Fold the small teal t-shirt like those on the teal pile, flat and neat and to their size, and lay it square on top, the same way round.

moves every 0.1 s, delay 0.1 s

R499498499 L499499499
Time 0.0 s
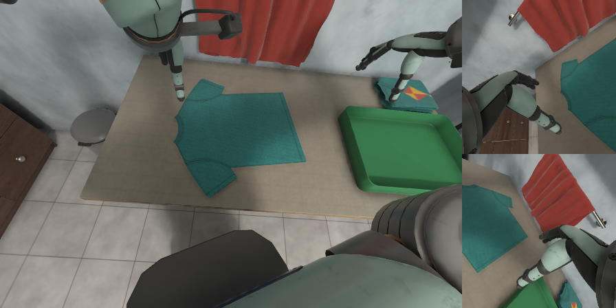C562 R583561329500600500466500594081t513490603i518589604m503590605e627521243 L480558320500600500534500406081t513510603i518411604m503410605e419501268 E480550

B498496497
B492487489
B484476479
B476465470
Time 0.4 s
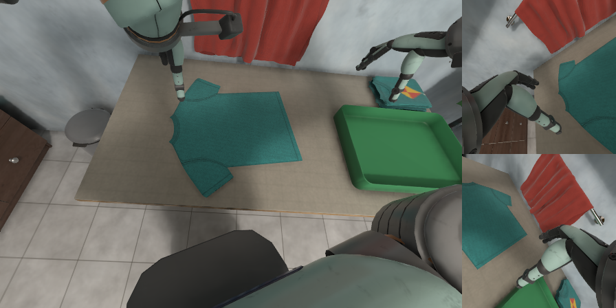C562 R584560328501600499466501594081t513490603i518589604m503590605e630521242 L480558319501600500534499406081t513510603i518411604m503410605e422501267 E480550

B471457463
L506497497 B468453459
R501499499 B467453459
B469456462
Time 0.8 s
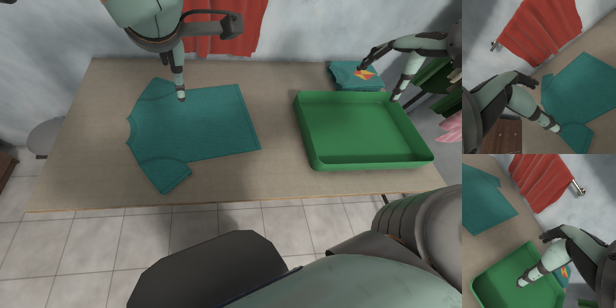C562 R583561328499600500466500594081t513490603i518589604m503590605e626521242 L480557319499600500534500406081t513510603i518411604m503410605e418501268 E480550

B474462466
L495499499 B481471474
B488482484
hold
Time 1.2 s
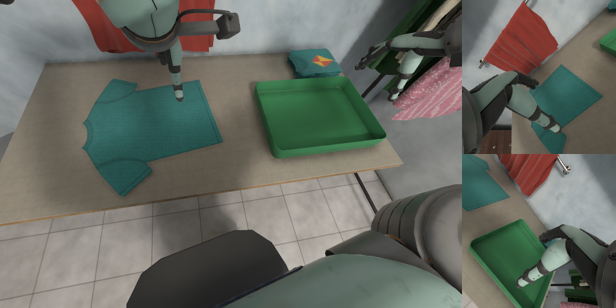C562 R582561329499600500466500594081t513490603i518589604m503590605e624521245 L479557320499600500534500406081t513510603i518411604m503410605e415502268 E480550

hold
hold
hold
hold
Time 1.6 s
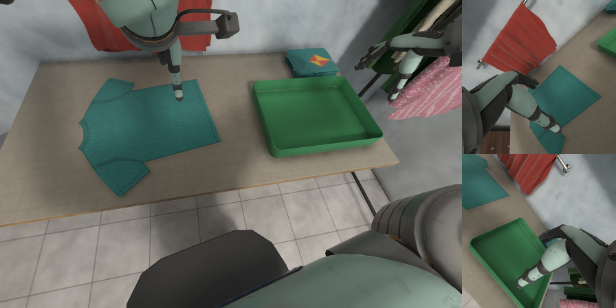C562 R583560329500600500466501594081t513490603i518589604m503590605e629521243 L480558320500600500534500406081t513510603i518411604m503410605e420501268 E480550

hold
hold
hold
hold
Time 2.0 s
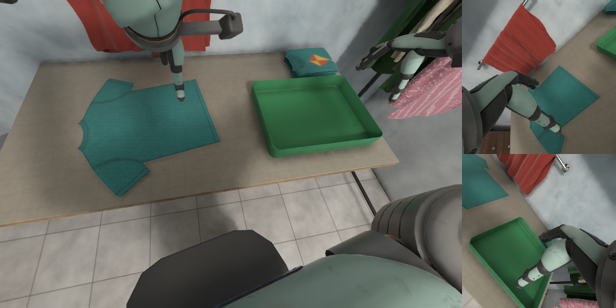C562 R583561329500600500466500594081t513490603i518589604m503590605e627521243 L480558320500600500534500406081t513510603i518411604m503410605e419501268 E480550

R499502499e497495499 L499502499
R500509500e490489498 L500510500e503505502
R500517500499500500500e485492498 L500518500499500500500e502510503
R499523500e483498498 L499524500e501516505
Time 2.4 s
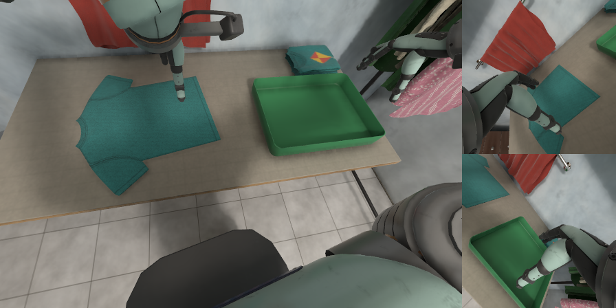C563 R584561327500600499466501594081t513490603i518589604m503590605e624513240 L481558318500600499533499406081t513510603i518411604m503410605e420499267 E480550

R498525501e488510499 L498526500e500519506
R498522499e500534501 L499523499e499518506
R500518497500500500500e510557504 L500518498e499518505
R501518498e514574511 L501516498500500500500e499518505
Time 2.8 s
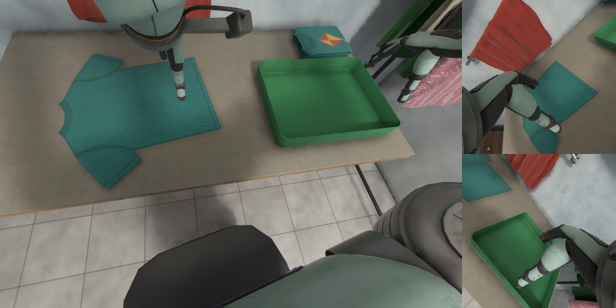C566 R586559319500600499467501594081t513490603i518589604m503590605e626514231 L483557311500600499533499406081t513510603i518411604m503410605e423494263 E480550

R499523501499500499500e510567517 L500517498e499519505
R497527505497500499500e502543518 L499516499e498518505
R496528507496500499500e497526516 L499514498e499517504
R497523505497500498500e495523513 L500509497501500500500e499516502
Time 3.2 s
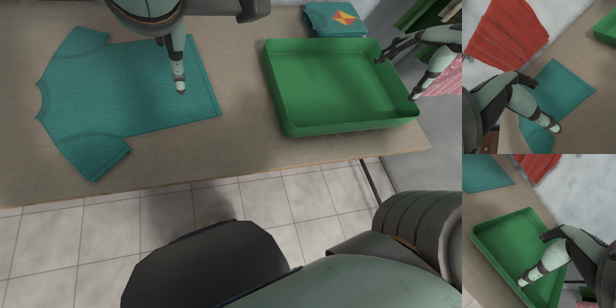C569 R588558314501600495468505594081t513490603i518589604m503590605e630523229 L486551304500600499532499405081t513510603i518411604m503410605e424489258 E480550

R498511501e497515508 L500501496e501507499
R499500499500500500500 L500496496
hold
hold
